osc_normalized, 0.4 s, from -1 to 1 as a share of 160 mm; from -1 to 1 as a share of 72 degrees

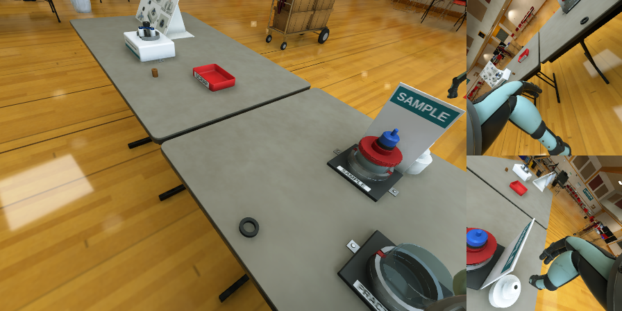R 407 -748 1037, 1 1 -100, 100 -6 1, 34, tips 13 16 104, 18 62 105, 4 63 105. L 474 305 942, 2 3 -100, -63 78 2, 81, tips 13 17 100, 18 -96 100, 4 -96 102. Base. Head -24 32. Camera 207 -37 1260, 61 -34 -71, -39 -91 10

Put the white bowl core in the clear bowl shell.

[-0.029, -0.107, -0.381, 0.002, 0.001, 0.009, 0.16, 0.000, 0.000, 0.000, 0.000, 0.000, 0.000, 0.000, 0.000, 0.000, 0.000, -0.002, 0.000, 0.000, 0.000, 0.000, -1.00, 0.000, 0.000, 0.000, 0.000, 0.000, 0.000, 0.000, 0.000, 0.000, 0.000, 0.000, 0.000, 0.000, 0.000]
